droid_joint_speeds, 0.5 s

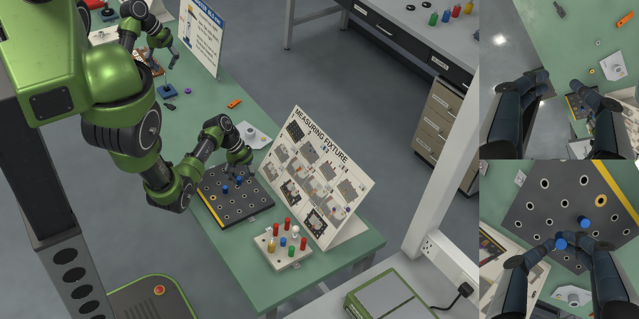R joints -40 15 71 -41 -83 -92, 493 33 94, 0 -1 -100, -73 69 -1, 9, tips 0 -13 145, 12 13 146, -12 13 146. L joints 44 9 121 39 -108 130, 421 460 330, 0 0 -100, 90 -43 0, 32, tips 0 25 146, 12 -24 147, -12 -24 146. Torso joints 792. Base. Camera -75 -942 1367, 35 60 -72, 86 -50 0

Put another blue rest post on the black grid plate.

[-0.11, 0.27, -0.52, -0.02, 0.11, 0.28, 1.00, 0.000, 0.000, 0.000, 0.000, 0.000, 0.000, 0.000, 0.000, 0.000, 0.00, 0.00, 0.01, 0.00, 0.00, 0.00, 0.75, 0.000, 0.000, 0.000, 0.000, 0.000, 0.000, 0.000, 0.000, 0.000, 0.000, 0.000, 0.000, 0.000]
